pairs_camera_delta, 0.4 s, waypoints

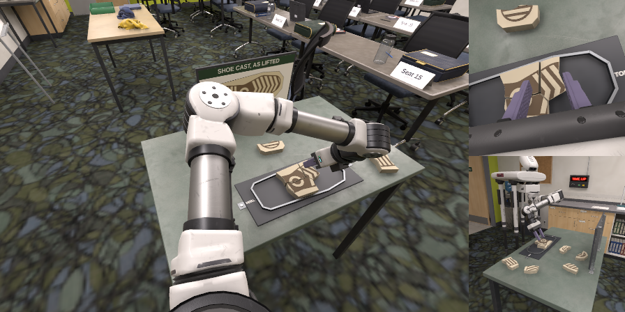R 256 18 694, -22 23 95, 92 -26 28, 49. Base. Head -9 44. Camera 578, 0 -72 -69

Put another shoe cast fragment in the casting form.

position x=+0 y=+0 z=+0 rotation rx=+0.0 ry=-0.1 rz=+0.1 | base forward=-1 left=-4 turn_left=+0.2
